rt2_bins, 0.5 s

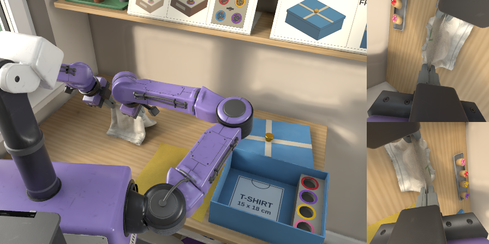R 537 -103 126, 53 -4 -85, 79 -33 51, 5. L 574 10 127, 46 -27 -85, -83 20 -51, 5. Base. Camera -364 -311 841, 77 4 -64, 7 -100 1

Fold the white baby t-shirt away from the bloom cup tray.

0 125 129 128 128 128 128 255 124 129 128 127 126 129 255 128 128 128
